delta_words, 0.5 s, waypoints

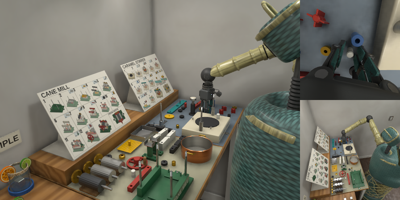R 332 607 1436, 0 100 0, -72 0 -69, 34. Base. Camera 632, -1 34 94, 100 3 0

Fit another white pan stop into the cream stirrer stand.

R up 4 tipaway 0 close 25 B500500500
